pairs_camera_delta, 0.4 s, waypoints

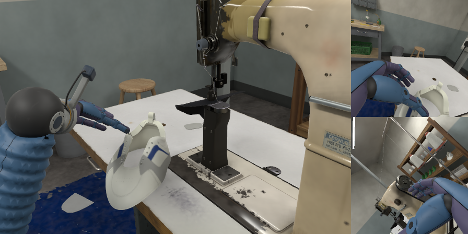R 249 39 148, -62 -40 67, 78 -33 53, 116, tips 15 -27 139, 23 111 142, 6 111 142, -11 111 137. L -139 15 717, 66 30 68, 62 29 -73, 64, tips 15 -2 143, 23 -81 142, 6 -81 142, -10 -82 137. Camera 1176, -4 -92 -40

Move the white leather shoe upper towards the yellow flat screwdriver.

R: position x=+0 y=+0 z=+0 | L: position x=+6 y=+23 z=+18 rotation rx=+0.2 ry=+0.2 rz=-0.3 grip=-18 thumb thumb_x=+0 thumb_y=-10 thumb_z=+1 index index_x=+0 index_y=+10 index_z=+0 middle middle_x=+0 middle_y=+10 middle_z=+0 ring ring_x=+0 ring_y=+10 ring_z=+0
